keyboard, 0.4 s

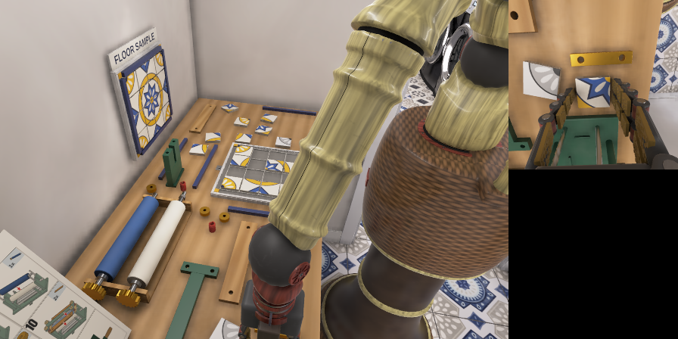R 43 621 247, -1 100 -5, 98 0 -19, 62. Base. Camera 646, 2 62 79, 100 -3 0

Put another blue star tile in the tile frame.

> x18
